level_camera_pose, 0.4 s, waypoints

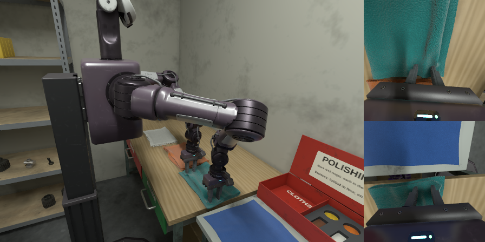R 160 601 668, -2 100 -1, -90 -2 -44, 33. L 64 600 869, -2 100 -1, -89 -2 -45, 32. Base. Camera 1441, 1 34 94, 100 -3 0
R540650417498600499410498456033 L516650467498600499411498455032 B500500500

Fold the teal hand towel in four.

R539651416497600499410497456043 L515651467497600499411497455042
